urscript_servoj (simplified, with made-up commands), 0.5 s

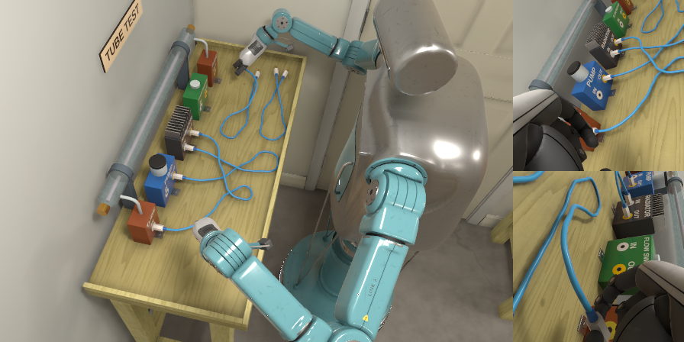R joints 17 41 6 97 66 -69 -80, 524 -396 54, 51 -20 -84, 37 93 0, 2, tips 18 34 105, 22 58 107, 6 45 63. L joints 19 67 4 118 88 -80 -18, 414 342 177, 0 0 -100, -69 72 0, 15, tips 17 -26 107, 17 -69 107, 6 -43 74. Torso joints 328. Base. Camera 267 761 1108, 8 -57 -81, -98 -21 5
right: servoj([0.3011, 0.7095, 0.1056, 1.6948, 1.1537, -1.2088, -1.3946])
right: rq_move(250)
right: set_thumb([0.018, 0.034, 0.105])
right: set_index([0.022, 0.058, 0.107])
right: set_middle([0.006, 0.045, 0.063])
left: servoj([0.3244, 1.1629, 0.0720, 2.0593, 1.5429, -1.3943, -0.3141])
left: rq_move(214)
left: set_thumb([0.017, -0.026, 0.107])
left: set_index([0.017, -0.069, 0.107])
left: set_middle([0.006, -0.043, 0.074])
set_torso([0.328])
set_base([0.000, 0.000, 0.0000])

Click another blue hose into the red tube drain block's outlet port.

right: servoj([0.6185, 0.6693, -0.0922, 1.2427, 1.3987, -1.4053, -1.9626])
right: rq_move(255)
right: set_thumb([0.020, 0.044, 0.101])
right: set_index([0.021, 0.046, 0.102])
left: servoj([0.3228, 1.1630, 0.0731, 2.0603, 1.5428, -1.3941, -0.3137])
left: set_thumb([0.017, -0.025, 0.107])
left: set_index([0.017, -0.068, 0.107])
left: set_middle([0.006, -0.044, 0.074])
